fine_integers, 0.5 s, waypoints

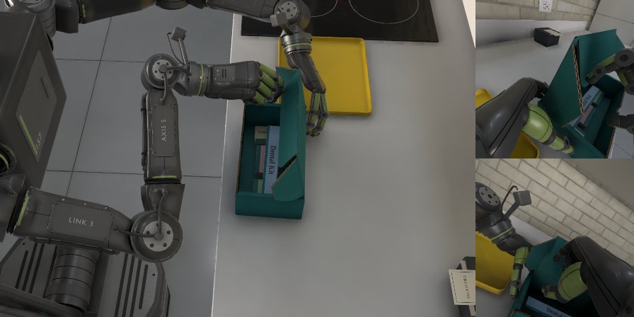R 530 87 141, 60 15 -78, 80 -3 60, 31, tips 15 15 124, 15 78 125, 6 44 74, -10 40 66, -21 39 60. L 581 99 56, -41 -62 -67, -83 56 -1, 96, tips 15 12 123, 21 -99 126, 4 -106 126, -13 -107 122, -28 -104 102. Base. Camera 506 -711 1023, -2 58 -81, 100 5 0
53024,8672,14054,18749,19204,7963,3071,1496,1517,12416,1508,7802,12503,603,4372,7430,-1009,4043,6616,-2106,3880,5965,58124,9913,5564,11082,-20834,4989,9600,1532,1200,12298,2086,-9897,12601,369,-10616,12554,-1284,-10696,12187,-2809,-10412,10237,0,0,0

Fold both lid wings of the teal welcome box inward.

53061,8696,14007,18669,19114,8011,3185,1496,1536,12429,1454,7881,12612,600,4374,7441,-1016,4071,6580,-2073,3870,5967,58076,9915,5548,11134,-20808,4978,9600,1518,1229,12359,2077,-9380,12713,381,-10619,12563,-1291,-10715,12182,-2853,-10456,10188,-6,-72,0
